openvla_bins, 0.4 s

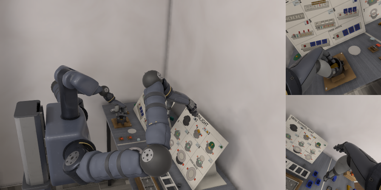R 148 84 1142, 11 88 47, 93 -25 25, 96, tips 15 -12 123, 21 106 124, 4 106 125, -13 107 122, -28 104 102. L -146 158 1909, 5 99 14, -96 9 -28, 9, tips 15 -30 124, 15 -63 126, 7 -45 64, -10 -42 58, -22 -41 52. Base. Camera 1006, 4 -90 -43

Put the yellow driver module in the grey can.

128 128 128 128 128 128 255 128 128 128 128 128 128 128 128 128 128 128 128 128 128 128 129 108 120 134 128 129 33 128 128 128 128 127 128 128 128 131 128 129 130 128 129 130 128 128 128
